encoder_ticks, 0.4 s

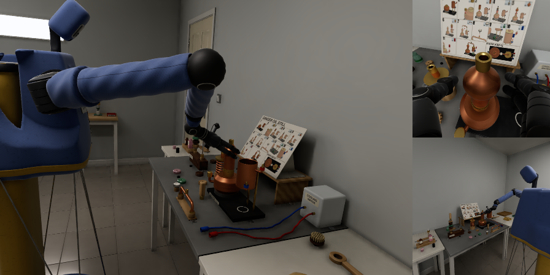R joints 107 37 -122 122 -36 -54 -123, 851 -87 261, 84 16 -52, 19 -98 -1, 98, tips 0 -61 177, 15 59 178, -15 59 178. Torso joints 723. Base. Camera 253 -1334 656, 34 91 -23, 94 -34 7
3268,2466,657,3439,1637,1438,647,98,0,-61,177,15,59,178,-15,59,178,723,0,0,2048

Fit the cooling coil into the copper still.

3307,2480,668,3517,1538,1424,749,102,0,-63,176,15,62,178,-15,61,178,722,0,0,2048
